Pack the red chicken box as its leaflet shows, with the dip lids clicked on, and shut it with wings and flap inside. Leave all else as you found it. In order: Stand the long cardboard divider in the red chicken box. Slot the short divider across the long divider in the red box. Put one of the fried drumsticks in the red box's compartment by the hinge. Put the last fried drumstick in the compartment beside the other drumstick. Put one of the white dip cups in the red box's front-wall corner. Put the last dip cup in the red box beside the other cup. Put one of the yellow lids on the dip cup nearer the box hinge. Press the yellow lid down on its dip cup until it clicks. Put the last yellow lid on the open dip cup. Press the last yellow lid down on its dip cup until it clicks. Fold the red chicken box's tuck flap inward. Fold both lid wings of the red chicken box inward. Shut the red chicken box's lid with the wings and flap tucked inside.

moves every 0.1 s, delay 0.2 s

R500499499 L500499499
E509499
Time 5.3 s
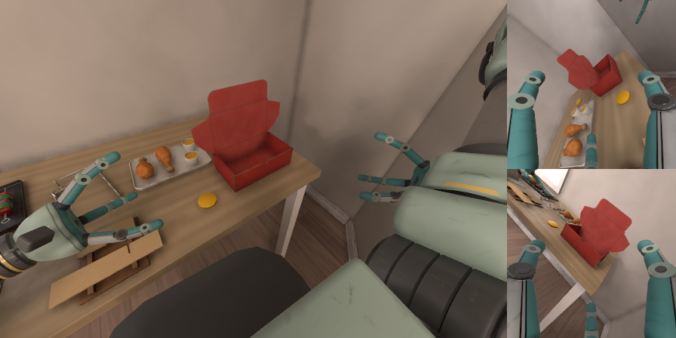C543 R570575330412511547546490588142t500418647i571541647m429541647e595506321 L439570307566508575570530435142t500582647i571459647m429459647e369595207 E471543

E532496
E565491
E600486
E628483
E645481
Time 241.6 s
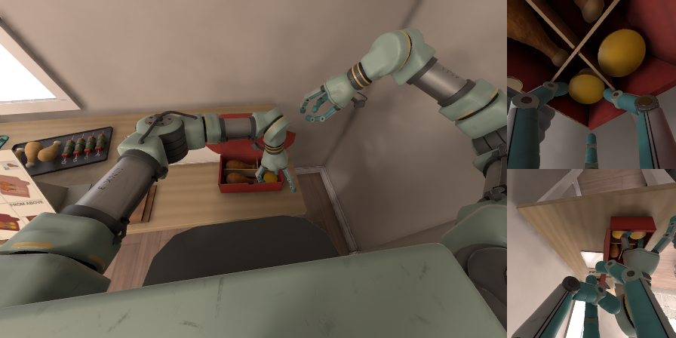C556 R542593369446582521451491413024t500528602i513508647m486507646e620560305 L519645337511598487522511597090t500530646i542477646m430459646e449572318 E492556

hold
Rt500500501 Lt500501501i502499500
Lt500499501
Lt500498501i501499500
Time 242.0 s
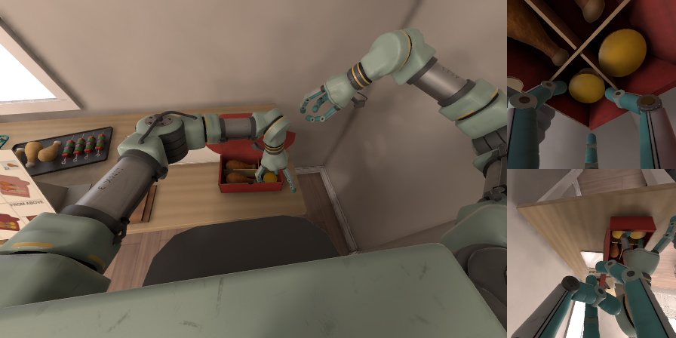C556 R543593369446582521451491413024t500528601i513508647m486507646e620560306 L519645337511598487522511597093t500532646i544476646m430459646e449572318 E492556

Lt500497500i500499500
Rt500500499 Lt500497499i499500500
Lt500498499
Lt500501499
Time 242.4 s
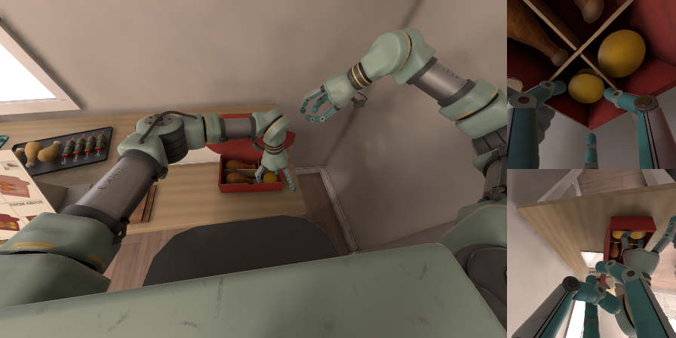C556 R543593369446582521451490413024t500528602i513508647m486507646e620560305 L519645337511598487522511597092t500529647i544475646m430459646e449572318 E492556

Lt500503499
Rt500500501 Lt500503500
Lt500503500
L499497499t500503501
L499494499t500502502
L500491499t500500502
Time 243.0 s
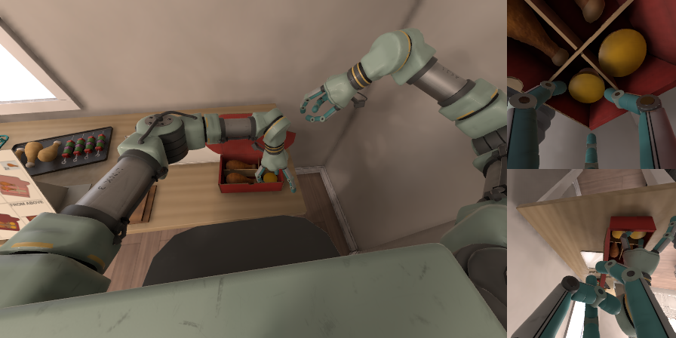C556 R542593369446582521451491413024t500528602i513508647m486507646e620560306 L519645337511598487522511597092t500531646i544475646m430459646e449572318 E492556

Rt500499500 L500489499t500498501
L500490499t500496500
Rt500500499 L499493498t500495498
Rt500501500 Lt500498498
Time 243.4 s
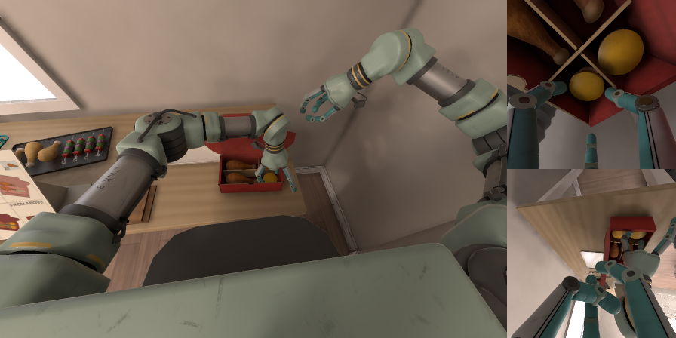C556 R543593369446582521451490413024t500528602i513508647m486507646e620560305 L519643337511598487522511597093t500531648i544475646m430459646e449571318 E492556

Lt500503499
Lt500506500
Lt500505501i500499500
Rt500499500 Lt500491500i490505500
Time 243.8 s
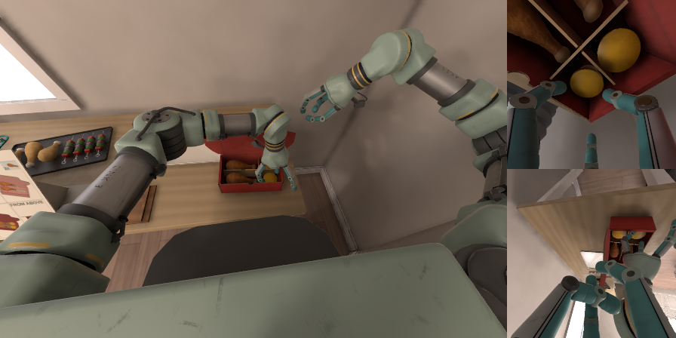C556 R542593369446582521451490413024t500529602i513508647m486507646e620560306 L519641337511598487522511597091t500529646i544475646m430459646e448570318 E492556

Lt500484501i489506503
Rt500500499 Lt500485500i490506503
Li489506502
Rt500500501 Li487507500
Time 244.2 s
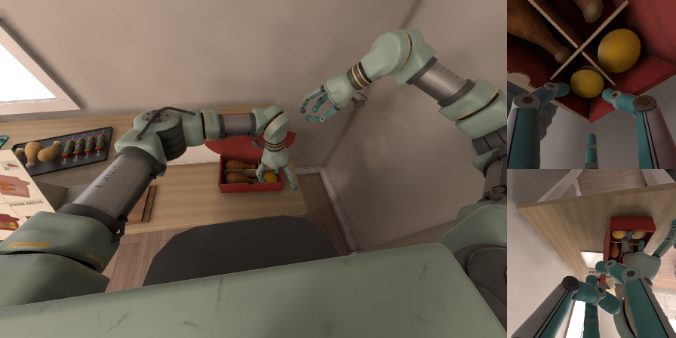C556 R542593369446582521451490413024t500528602i513508647m486507646e620560305 L519641337511598487522511597083t500524647i537479647m430459646e448570318 E492556

Rt500500501 Li486508499
Li486508498
Rt500500499 Li490506498
hold
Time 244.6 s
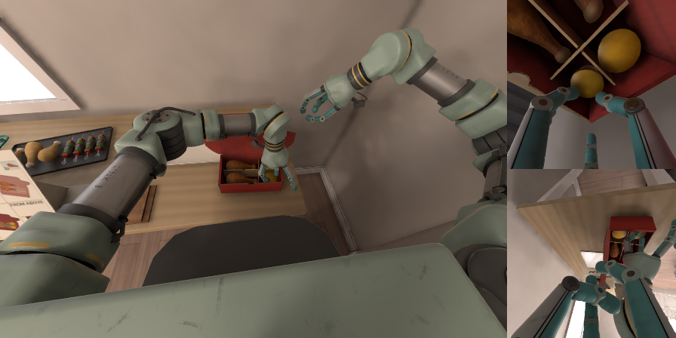C556 R542593369446582521451491413024t500528602i513508647m486507646e620560306 L519641337511598487522511597067t500516647i524486649m430459646e448570318 E492556

hold
L497500500
Rt500500501 L494501500
L491503501
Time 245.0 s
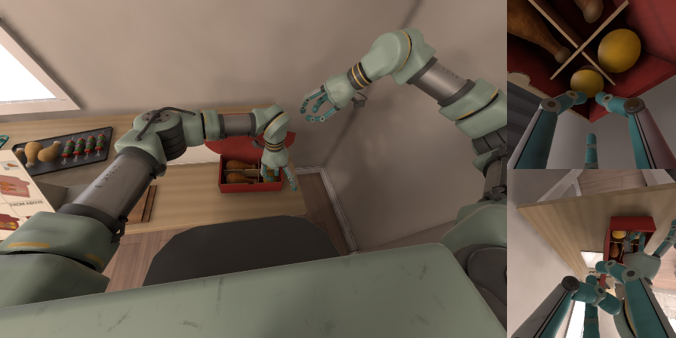C556 R542593369446582521451490413024t500528601i513508647m486507646e620560306 L519641337511598487522511597059t500516647i514492647m430459646e448570318 E492556

L490505501
Rt500500499 L492505500
L494505500
L497504499
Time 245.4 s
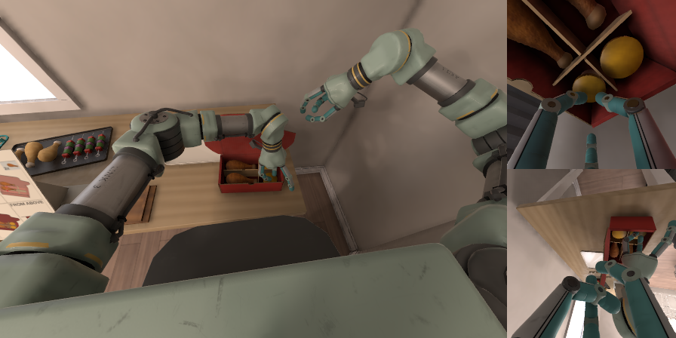C556 R542593369446582521451490413024t500528602i513508647m486507646e620560306 L517643338511598486522511597059t500516647i514492647m430459646e447571318 E492556

L498505499
Rt500500501 L499505498t500501501i500501500
L499506498t500502502
Lt500504503i502500501
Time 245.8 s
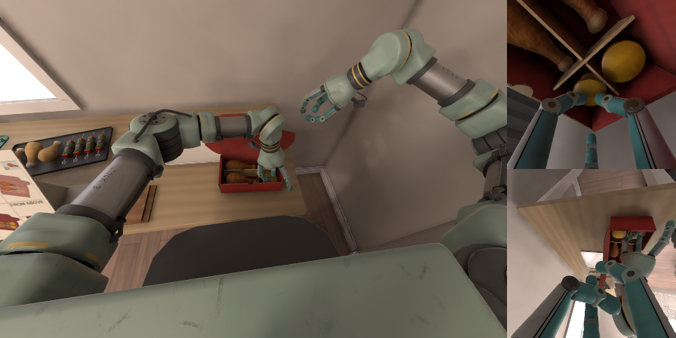C556 R542593369446582521451491413024t500528601i513508647m486507646e620560306 L516644338512598487522510597057t500514646i513492646m430459646e446572318 E492556

Rt500500499 Lt500507504i503500502
L498505498t500511505i505500503
Lt500513505i507499504
hold
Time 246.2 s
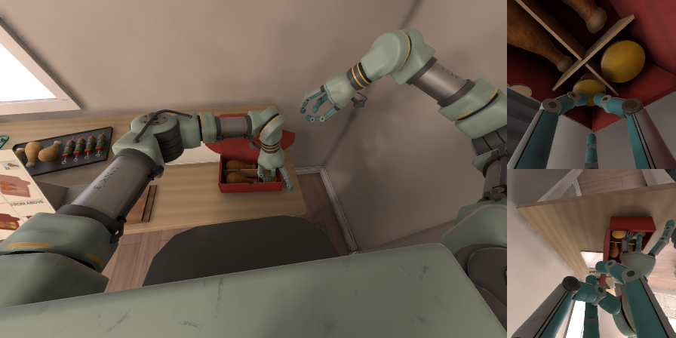C556 R543593369446582521451491413024t500528601i513508647m486507646e620561306 L517644339512598487522510597056t500513646i512493646m430459646e446572318 E492556

Rt500500501
L498506499
L498507499
L498508499
Rt500500499 L498509499
Lt500502500i503497500
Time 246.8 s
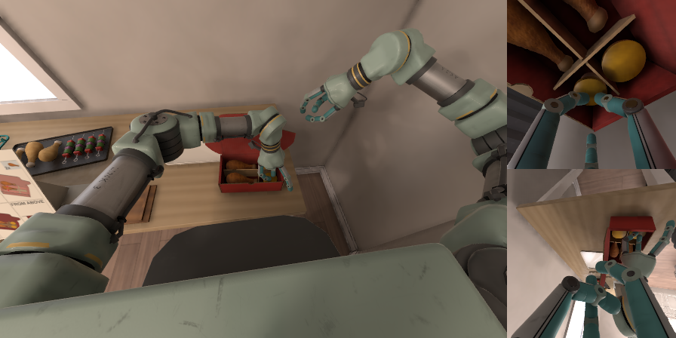C556 R543593370446582521451491413024t500528602i513508647m486507646e620561306 L517644339512598487522510597056t500514646i511494646m430459646e446572318 E492556

L498509499t500503500i504496500
Lt500504500i506494500
Rt500500501 Lt500507502i507495502
Lt500510505i508495504
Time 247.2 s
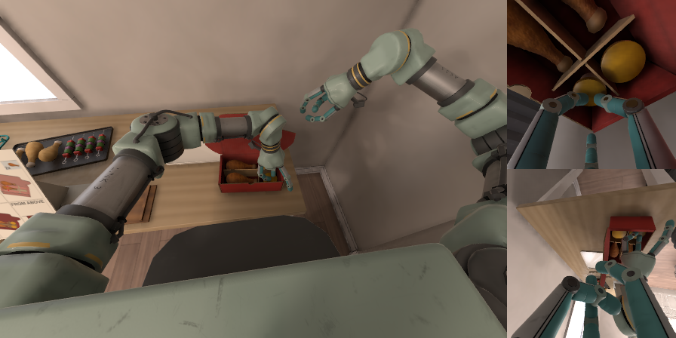C556 R543593370446582521451491413024t500528601i513508647m486507646e620561306 L517644339512599487522510597056t500513645i512493645m430459646e446572318 E492556

Lt500513507i506498505
R499498498501500499500t500488522i501500500m499501500 Lt500506504i500503501
R497498497502497498500t500455542i506503500m495504500 L497504497t500505502i499504500
R495498495504493497500t500457537 L498502498i499504501
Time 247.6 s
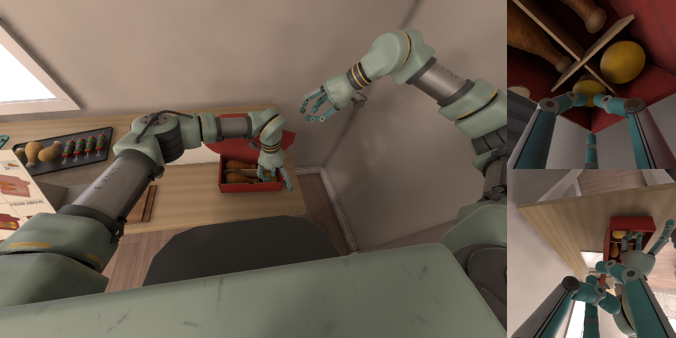C556 R542593369446582521451491413024t500528602i513508647m486507646e620561306 L517645339512599487522510597056t500512644i512492645m430459646e446572318 E492556

R492498490507486495500t500465521 L498494498t500504502i499504500
R488498485511479493500 L498485498i500502501
R485498481514473491500 L498470499i502499502
R483498478516469490500m499500500 L498456498i502497501
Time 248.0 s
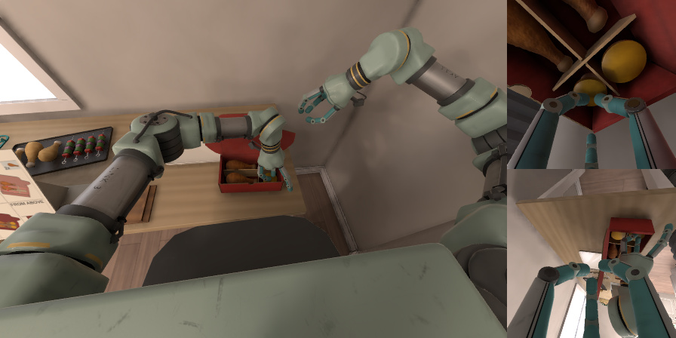C556 R541593368447582521457495410022t500485644i518511647m482511646e619560306 L516644338511598487522510597055t500514645i511495645m430459646e446572318 E492556

R483498477517469490500t500499500 L494449497501500499500i502497501
R487499482512477492500t500499500 L493461496i501498500
R492499490507487496500 L494477497
hold
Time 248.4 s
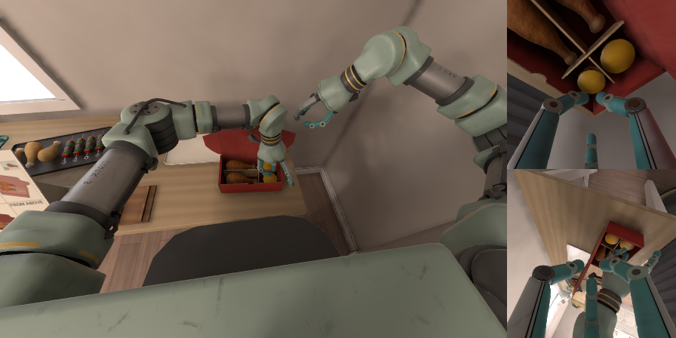C556 R537593362450584518487514402028t500479647i519511647m481511646e619558307 L516633338512598487522510597059t500517646i513494647m430459646e444565319 E492556

hold
hold
hold
R497499495503495499500 L496490497501500500500
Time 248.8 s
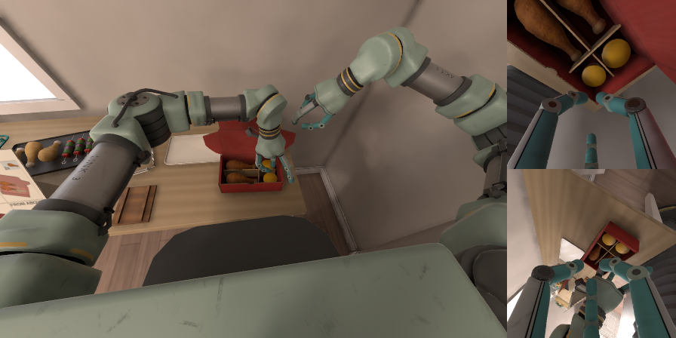C556 R535593360451585518499520402028t500478647i519511647m481511646e619558307 L515628338512598487522510597059t500517646i513493647m430459646e442561320 E492556

R494499491505489497500 L491483496502500499500
R489501486510480494500 L475476494505499496500
R484502482513474492500 L458476491508498494500
R481504480515469491500 L440480490510497491500
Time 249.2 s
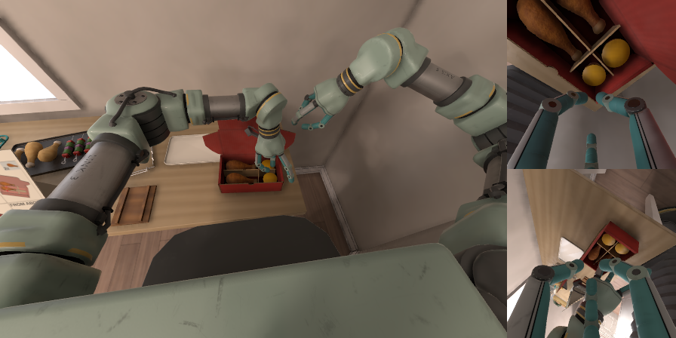C556 R535593359451585518503522403028t500478647i519511647m481511646e619558307 L514626337512599488522509597059t500517646i513493647m430459646e441560320 E492556

R480505480515467491500 L430485489512497490500
R480507480515466491500 L424487491513497489500
R481508482515466491500 L423489492514497489500
R481510482515465491500 L423488495514497489500
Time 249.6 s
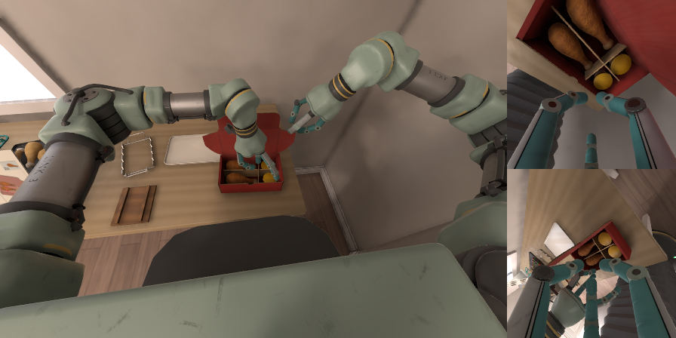C556 R530595353453587515535534413028t500478647i519511647m481511646e617557309 L499619335520598499520497598059t500517646i513493647m430459646e419558316 E492556

R481510483515465492500 L424488497514497489500
R480512484514465492500 L423488499514497490500
R480512486514465492500 L424488501514497490500
R479514487514465492500 L427489503513497490500
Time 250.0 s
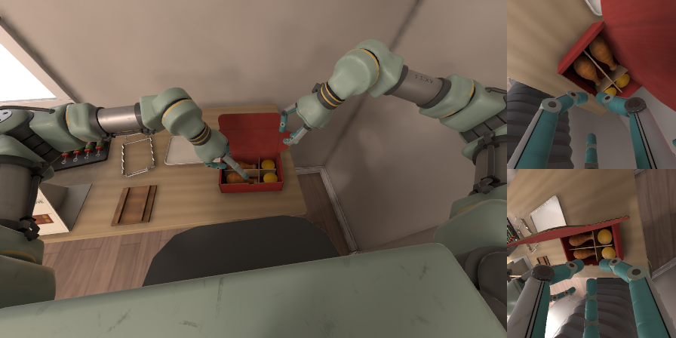C556 R525598348456589513568542440028t500478647i519511647m481511646e614556313 L475616334532594515515479597059t500517646i513493647m430459646e390560301 E492556

R480514489514465493500 L434490504512497491500
R480515491513465493500 L447491504510498492500
R480516492513464493500 L463493503507499495500
R481517494512464493500 L479496502504499497500
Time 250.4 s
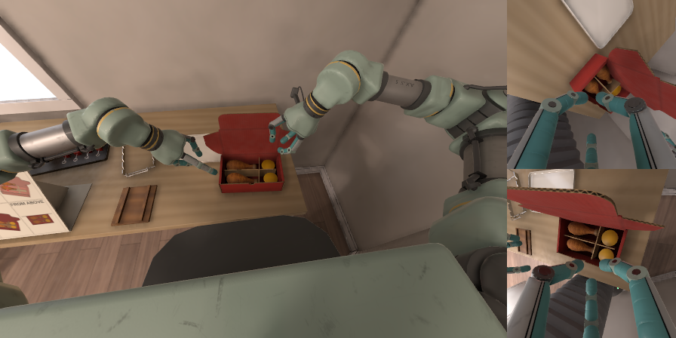C556 R518603344460591510588542478028t500478647i519511647m481511646e609556317 L452612335541586530509464593059t500517646i513493647m430459646e369562278 E492556

R481517496512464494500
R481517498512464494500
R480517499512464495500
R480517499511464495500
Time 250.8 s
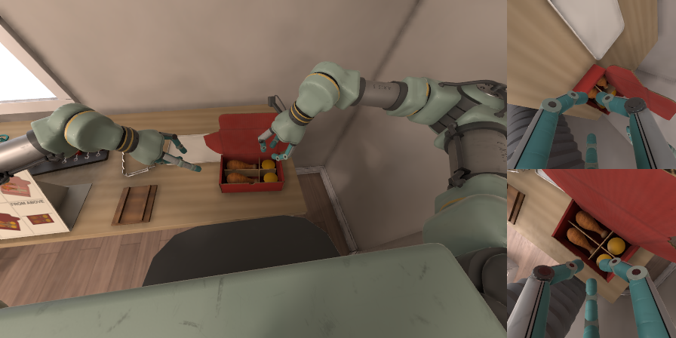C556 R512609342463593507592535520028t500478647i519511647m481511646e602556322 L442611337545582536506458590059t500517646i513493647m430459646e364562268 E492556

R480516501511464495500
R480516502511463495500
R480516504511463495500
R480516505510463495500
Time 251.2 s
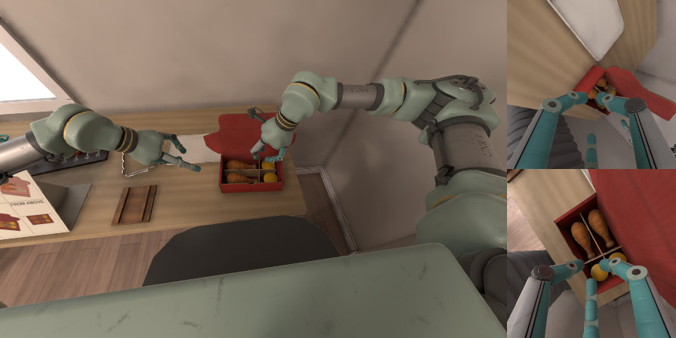C556 R505615342466594505577525558028t500478647i519511647m481511646e594556326 L442611337545582536505458590059t500517646i513493647m430459646e364562267 E492556

R480515507510463496500
R480514508509463496500
R481514509509463497500
R482516509508465497500
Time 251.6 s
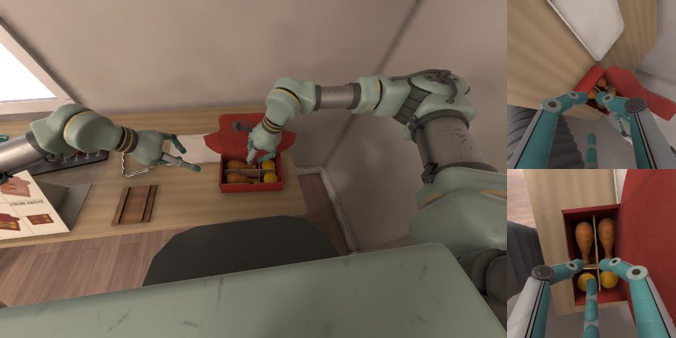C556 R499620344470595502548513587028t500478647i519511647m481511646e585555330 L442611337545582536505458590059t500517646i513493647m430459646e364562267 E492556

R485520509507469497500
R489525506506477498500
R493529504504484499500
R497527501
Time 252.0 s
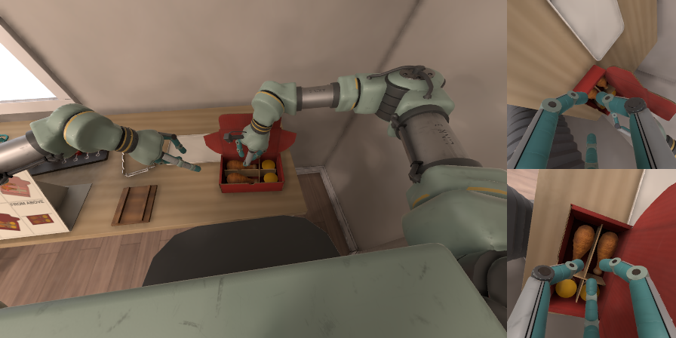C556 R493626347473596500510503599028t500478647i519511647m481511646e576555333 L442611336545582536505458590059t500517646i513493647m430459646e364562267 E492556

R500521500
R501512499
hold
hold
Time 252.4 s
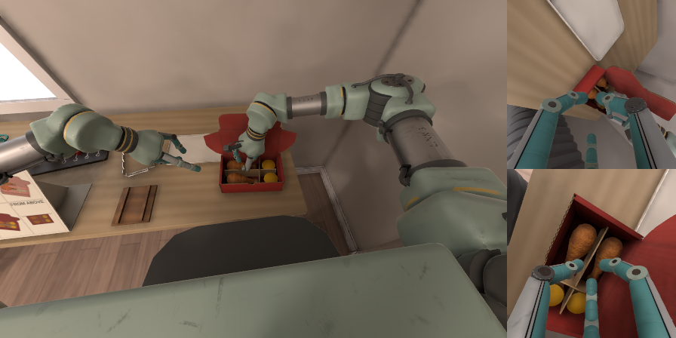C556 R491635348474597499496500600028t500478647i519511647m481511646e573559334 L442611336545582536505458590059t500517646i513493647m430459646e364562267 E492556

hold
R501499499
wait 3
R503499499 L503498499
L504499499
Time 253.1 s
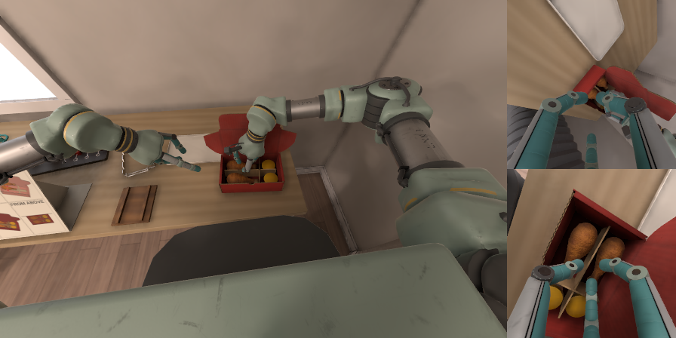C556 R491636348474597499497500600028t500478647i519511647m481511646e572561334 L442611336545582536505458590059t500517646i513493647m430459646e364562267 E492556

hold
R502499499 L503499499
hold
hold
R501502499
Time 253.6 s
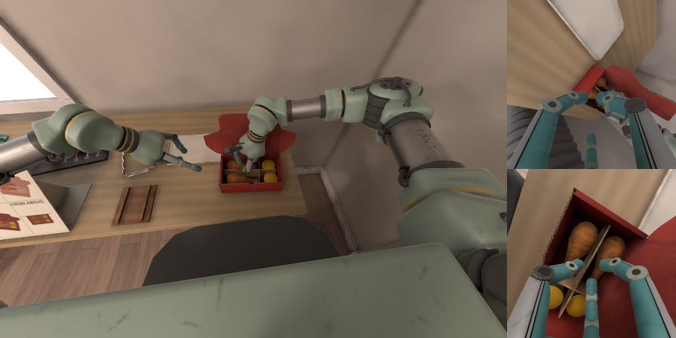C556 R491636348474597499497500600028t500478647i519511647m481511646e573561333 L443611337545582536505458590059t500517646i513493647m430459646e364562268 E492556

R501507499
R501513500
R501517500
R501517499
R501516498
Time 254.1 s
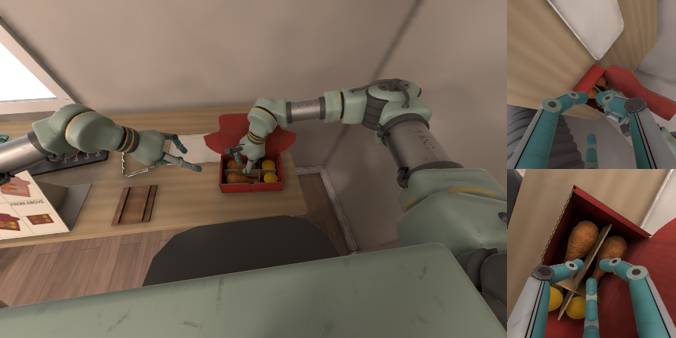C556 R491638348474597499497500600028t500478647i519511647m481511646e573562333 L443611337545582536505458590059t500517646i513493647m430459646e364562268 E492556

R501511498
R501507498
hold
hold
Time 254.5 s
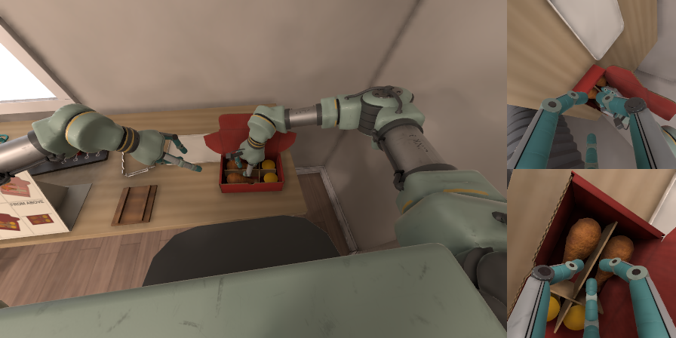C556 R491644348474597499496500600028t500478647i519511647m481511646e572565333 L443611336545582536505458590059t500517646i513493647m430459646e364562268 E492556

hold
Rt500504500i496498500m503498500
Rt500505500i495497499m504498500
Rt500505500m504498500
R501499499t500505500i495497500m504498500
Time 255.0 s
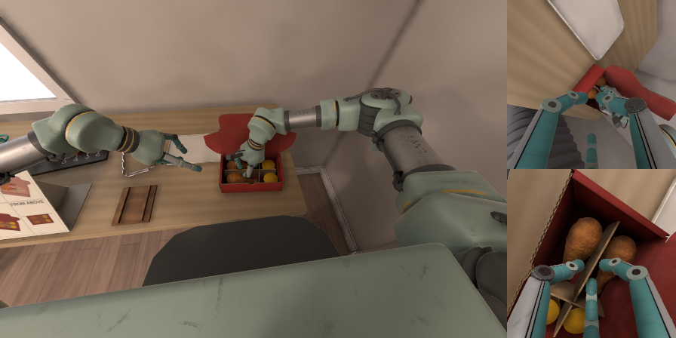C556 R491645348474597499496500600027t500479646i519511647m481511646e572566333 L443611337545582536505458590059t500517646i513493647m430459646e364562268 E492556

Rt500505500m504498500
Rt500505500i496498500m504497500
Rt500505500i495497500m504497500
Rt500505500i495497500m504497500
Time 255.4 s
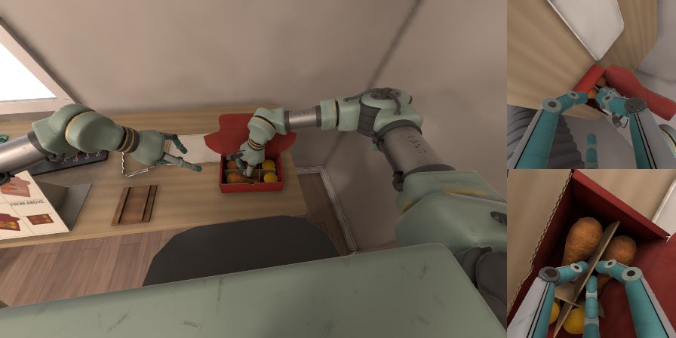C556 R491645348474597499497500600014t500486647i513507647m486508647e572566333 L443611337545582536505458590059t500517646i513493647m430459646e364562268 E492556

Rt500500499i498498500m505497500
Rt500499499i500500499
Rm506497499
Rt500501500i497498499m502499499
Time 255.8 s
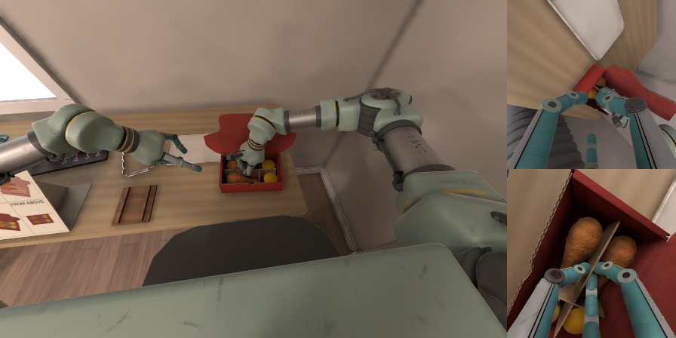C556 R491645348474597499497500600007t500489647i509506648m490506647e572566333 L443611337545582536505458590059t500517646i513493647m430459646e364562268 E492556

Rt500506497i492495496m506496496
Rt500510495i488492493m509493493
Rt500512494i487492492m512492492
hold
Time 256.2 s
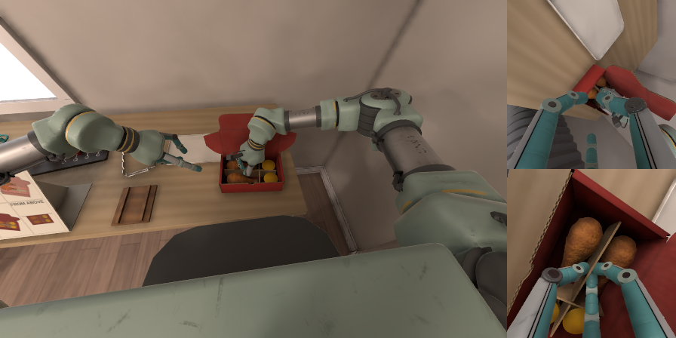C556 R491645348474597499497500600003t500488647i508505646m493504647e572566333 L443611337545582536505458590059t500517646i513493647m430459646e364562268 E492556

Ri489493493m511492493
hold
hold
R501498499
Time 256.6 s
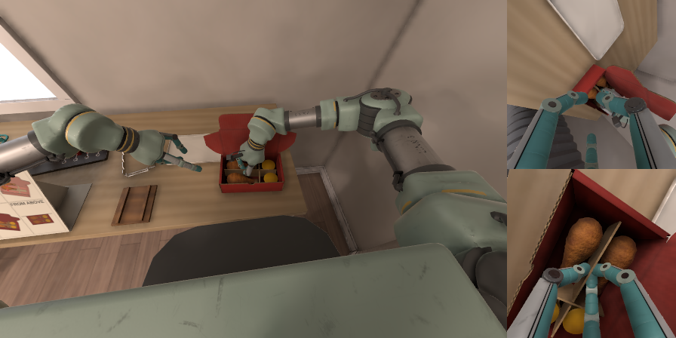C556 R491645348474597499497500600000t500490646i506504646m494504646e572566333 L443611336545582536505458590059t500517646i513493647m430459646e364562268 E492556

R502497499
R503497498500499500500
R504496497
R505497497500498500500i490492493m510491493
R506498497
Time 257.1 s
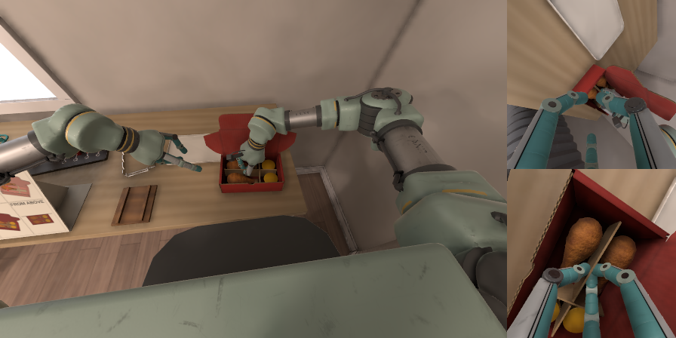C556 R492645348474597499496500600000t500490646i506504646m494504646e572566333 L443611336545582536505458590059t500517646i513493647m430459646e364562268 E492556

R505499497500498500500
R504500498
R502501498
hold
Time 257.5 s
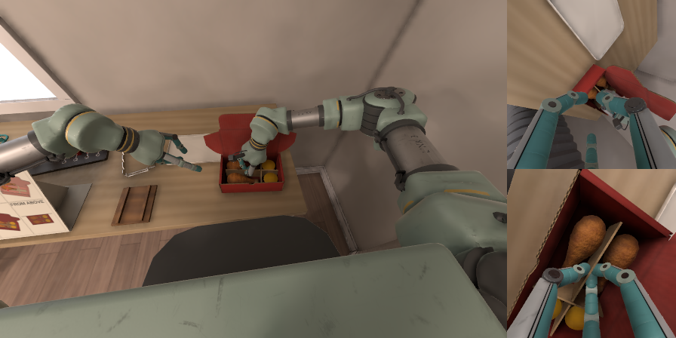C556 R493644347474597499494500600000t500490646i506504645m494504646e573565333 L443611336545582536505458590059t500517646i513493647m430459646e364562268 E492556

R501501499
hold
hold
Ri490491493m509491493
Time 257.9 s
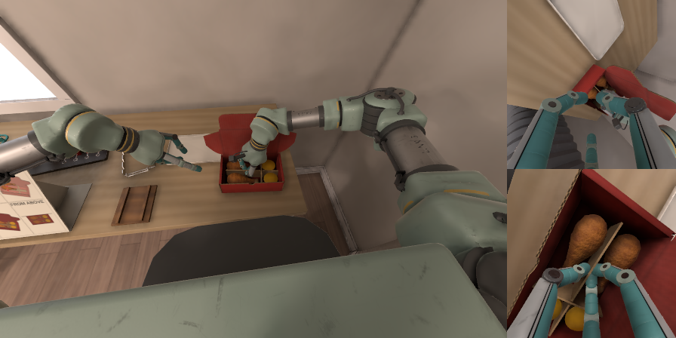C556 R493645347474597498494500600000t500490646i506504645m494503646e574566333 L443611336545582536505458590059t500517646i513493647m430459646e364562268 E492556

hold
hold
Rt500505498i495495497m505495497
Rt500501500i500501500m501500500
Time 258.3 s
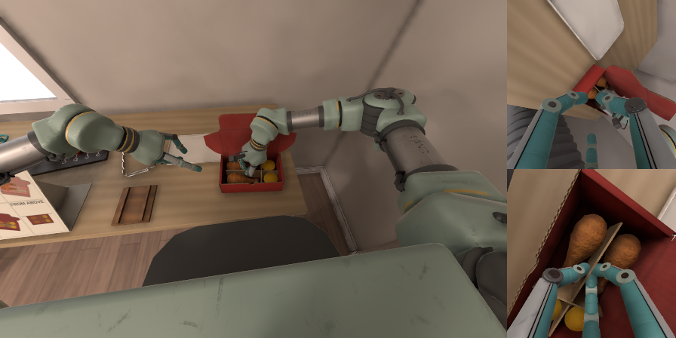C556 R493645347474597498494500600000t500489646i506504645m494503646e573566333 L443611336545582536505458590059t500517646i513493647m430459646e364562268 E492556

Rt500499500i501501500m499501500
Rt500498500i502501500m498501500
Rt500496499i503501499m496501499
Rt500494499i507503500m492504500
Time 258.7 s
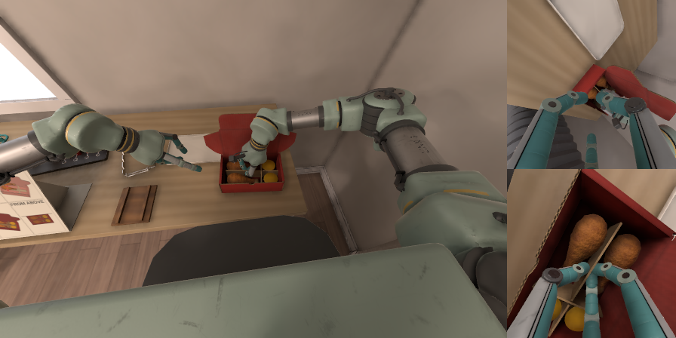C556 R493645347474597498494500600004t500488647i507505646m493505647e573566333 L443611336545582536505458590059t500517646i513493647m430459646e364562268 E492556

Rt500495500i507503501
Rt500498501
hold
hold
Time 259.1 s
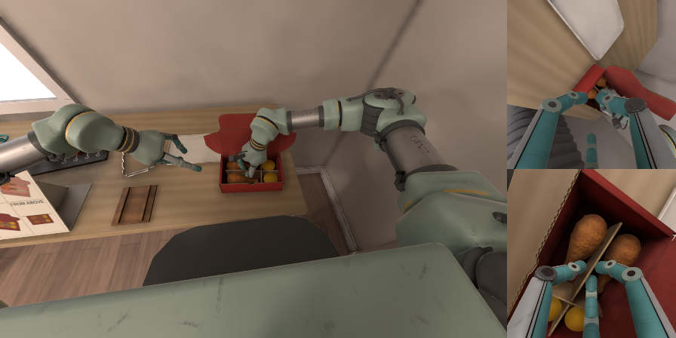C556 R493645347474597498494500600017t500482646i514508646m486508646e573566333 L443611336545582536505458590059t500517646i513493647m430459646e364562268 E492556

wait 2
R501496499
R501492498
R501486498
R501482499
R501482499
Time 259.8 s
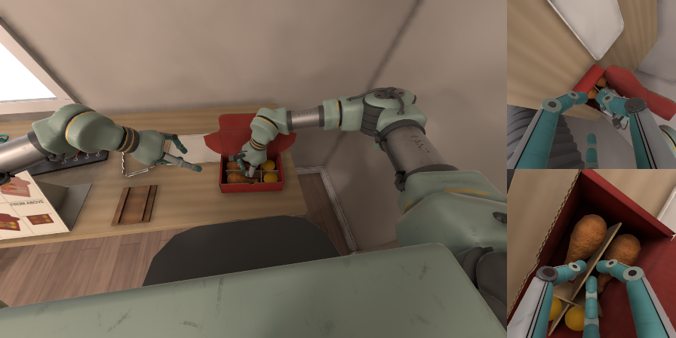C556 R493644347474597498494500600019t500482647i515509647m485509646e574565333 L443611336545582536505458590059t500517646i513493647m430459646e364562268 E492556

R501485499
hold
hold
hold
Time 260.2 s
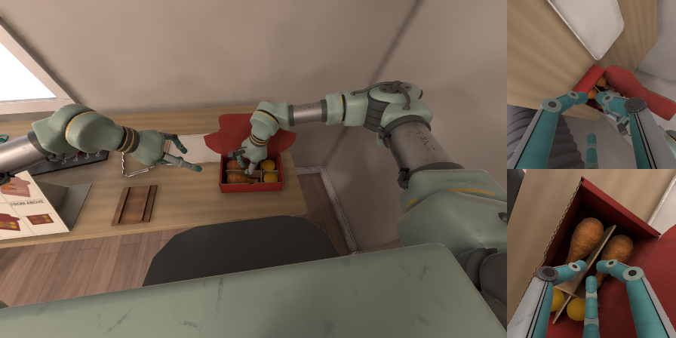C556 R493639347474597498494500600019t500482647i515509647m485509646e574562333 L443611337545582536505458590059t500517646i513493647m430459646e364562268 E492556

hold
R501503500500502500500
R502507500500504500500
R502513500500505500500
R502515499501504500500
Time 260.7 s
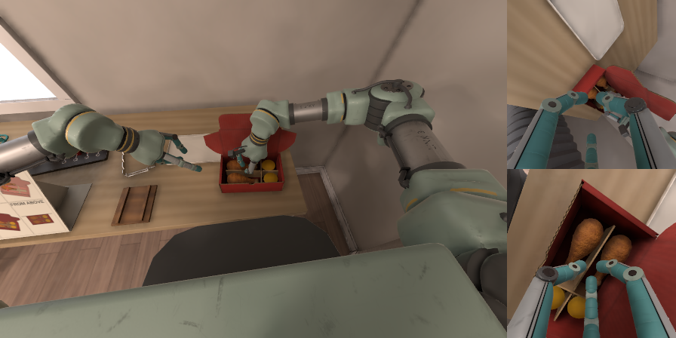C556 R493639347474597498494500600019t500482647i515509647m485509646e574562333 L443611337545582536505458590059t500517646i513493647m430459646e364562268 E492556

R502514498
R501510498
hold
R501502498
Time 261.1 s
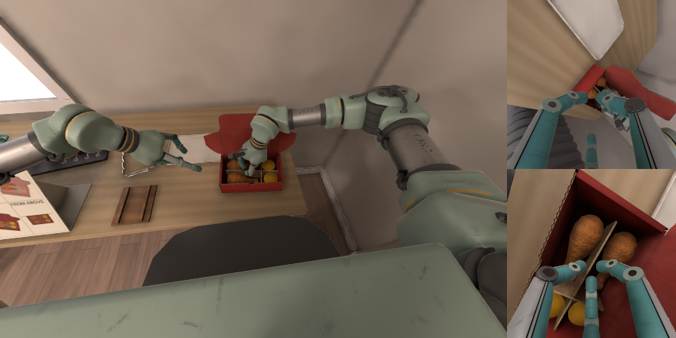C556 R494643347474597500499500600019t500482647i515509647m485509646e574565333 L443611337545582536505458590059t500517646i513493647m430459646e364562268 E492556

hold
hold
hold
Rt500505500i496498500m503498500
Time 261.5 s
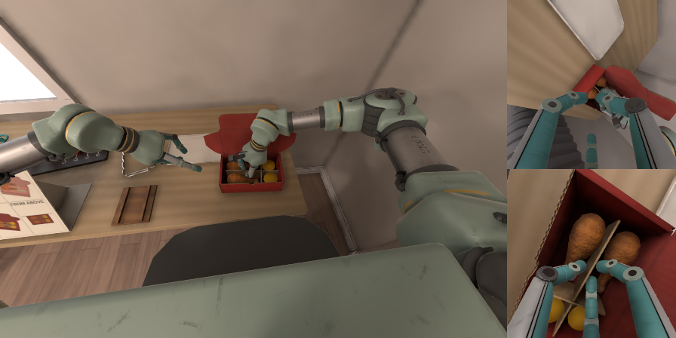C556 R494645347474597500499499600019t500482647i515509647m485509646e574566332 L443611337545582536505458590059t500517646i513493647m430459646e364562268 E492556

Rt500506500m504498500
Rt500506500i496497500m504498500
Rt500506500i495497500m504498500
Rt500506500m504498500
Rt500501499i495497500m504497500
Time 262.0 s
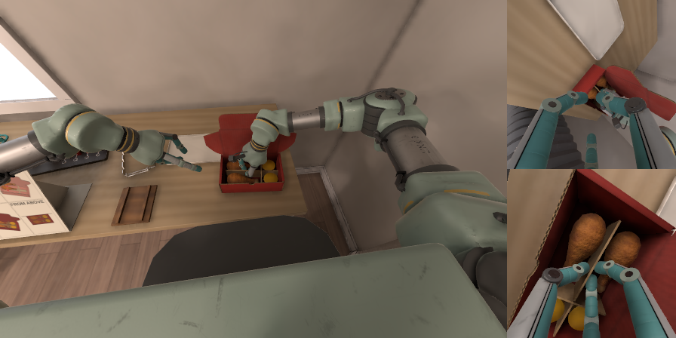C556 R494645347474597500499499600010t500488647i511506647m488507647e574566332 L443611337545582536505458590059t500517646i513493647m430459646e364562268 E492556

Ri494496499m500499500
Rt500504498i497498498m502498499
Rt500510496i495496496m506496496
Rt500514494i491493493m512493493
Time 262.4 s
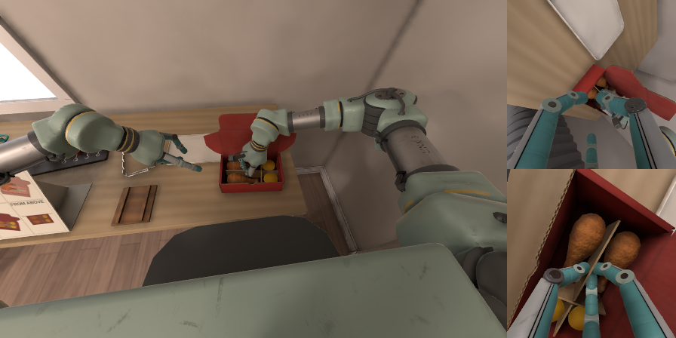C556 R494645347474597500499499600005t500489647i507505648m490506647e574566332 L443611337545582536505458590059t500517646i513493647m430459646e364562268 E492556

Rt500514493i488490491m514491491
Rm512491492
Rt500512494
Rm510490493
